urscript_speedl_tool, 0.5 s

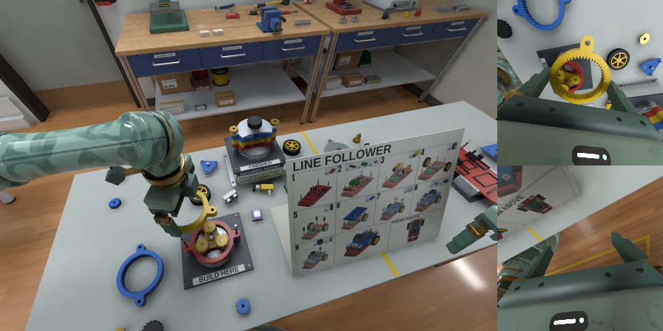R 496 453 154, 0 99 -11, 100 0 1, 110. L -142 415 226, 0 100 1, 13 -1 99, 103. Base. Head 0 50. Camera 568, 0 77 64, 100 0 0

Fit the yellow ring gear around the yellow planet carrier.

speedl(in_tool([0.000, 0.000, 0.000, 0.00, 0.00, 0.00]), a=5) # right
rq_move(0) # right
speedl(in_tool([-0.087, -0.053, 0.052, -0.01, 0.00, -0.56]), a=5) # left
rq_move(40) # left
set_base([0.000, 0.000, 0.000])
set_head([0.00, 0.00])
